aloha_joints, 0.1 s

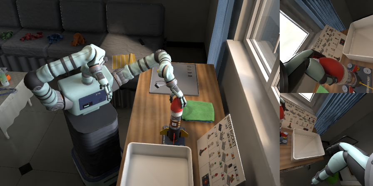R joints 166 52 -88 95 -104 114 -141, 404 -11 480, 0 -1 -100, 100 0 0, 81, tips 13 -10 103, 18 89 104, 3 90 105. L joints -43 123 84 100 117 -96 85, 536 356 318, -1 -2 -100, -95 -32 1, 58, tips 13 -7 105, 18 -77 106, 4 -77 105. Torso joints 129. Base. Camera 1295 -353 1242, -66 40 -63, 54 84 -2
[-0.754, 2.145, 1.461, 1.753, 2.039, -1.678, 1.475, 0.71, 0.013, -0.007, 0.105, 0.018, -0.077, 0.106, 0.004, -0.077, 0.105, 2.906, 0.913, -1.540, 1.663, -1.813, 1.997, -2.459, 1.00, 0.013, -0.010, 0.103, 0.018, 0.089, 0.104, 0.003, 0.090, 0.105, 0.129, 0.000, 0.000, 0.000]

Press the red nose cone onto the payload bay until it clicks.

[-0.758, 2.141, 1.457, 1.758, 2.029, -1.669, 1.473, 0.53, 0.014, -0.030, 0.102, 0.017, -0.065, 0.106, 0.004, -0.066, 0.104, 2.905, 0.912, -1.540, 1.662, -1.814, 1.997, -2.459, 1.00, 0.013, -0.010, 0.103, 0.018, 0.089, 0.104, 0.003, 0.090, 0.105, 0.129, 0.000, 0.000, 0.000]
